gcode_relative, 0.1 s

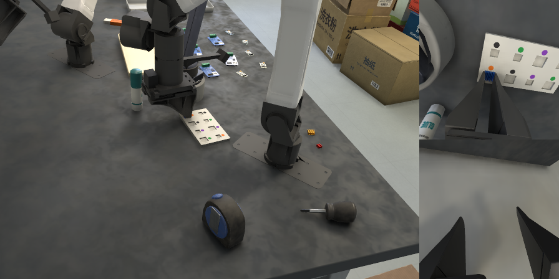R 308 -246 163, 78 18 -59, -8 98 20, 75. L 77 71 19, -1 1 -100, 48 88 1, 13. Camera 668 498 511, -67 -41 -61, -57 81 8

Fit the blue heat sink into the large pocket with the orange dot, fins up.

T2 G91 G1 X0.0 Y0.0 Z0.0 A0.0 B0.0 C0.0 S9.1
